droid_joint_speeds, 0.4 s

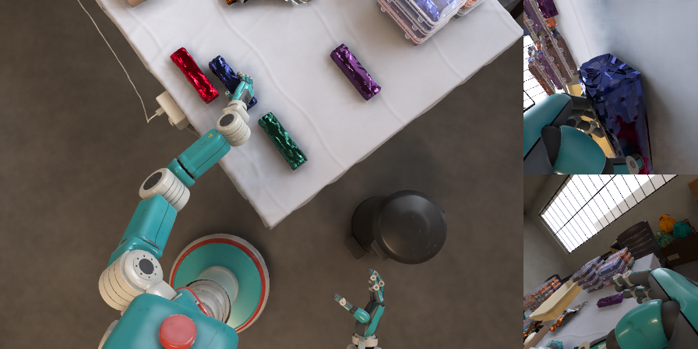R joints 23 63 -15 125 -74 19 -125, 355 -97 246, 4 100 0, 100 -4 2, 63, tips 10 -8 81, 14 69 82, 3 70 83, -8 70 80, -19 69 68. L joints 36 34 -13 66 -13 -53 -7, 437 401 16, -3 79 -61, -100 0 5, 37, tips 10 -10 82, 14 -57 83, 3 -56 83, -8 -51 80, -18 -53 72. Torso joints 279. Camera 295 92 1003, 6 9 -99, 80 -60 -1

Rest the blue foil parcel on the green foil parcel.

[0.00, 0.00, 0.00, 0.00, 0.00, 0.00, 0.00, 0.00, 0.000, 0.000, 0.000, 0.000, 0.000, 0.000, 0.000, 0.000, 0.000, 0.000, 0.000, 0.000, 0.000, 0.000, 0.000, 0.00, 0.05, 0.03, 0.46, 0.12, -0.43, -0.16, 0.65, 0.001, -0.005, 0.001, 0.000, 0.000, 0.000, 0.000, 0.000, 0.000, 0.000, 0.000, 0.000, 0.000, 0.000, 0.000, 0.000]
